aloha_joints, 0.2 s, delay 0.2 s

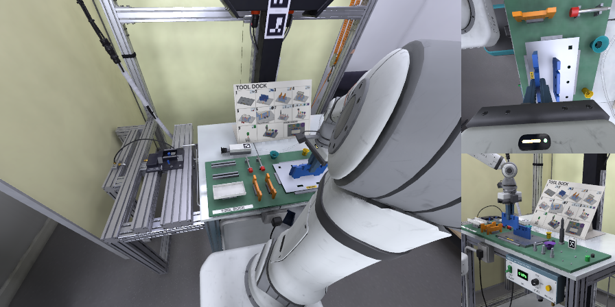R joints 39 -5 125 1 60 -129, 330 -214 125, 1 1 -100, 100 0 1, 8. Torso joints 387. Camera 4 137 562, 71 -12 -69, -16 -99 0
[0.676, -0.086, 2.174, 0.014, 1.048, -2.255, 0.07, 0.387]

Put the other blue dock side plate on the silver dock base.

[0.744, -0.021, 2.206, 0.003, 0.948, -2.319, 0.00, 0.387]
